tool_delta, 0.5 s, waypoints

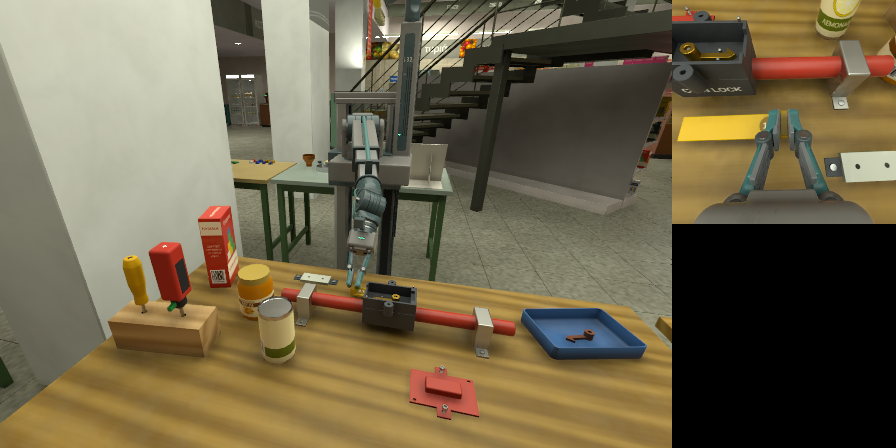R 45 439 675, -22 63 -74, -97 -4 25, 9. Base. Camera 485, 0 39 92, 100 0 0

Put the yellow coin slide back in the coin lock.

R587502470501500502491
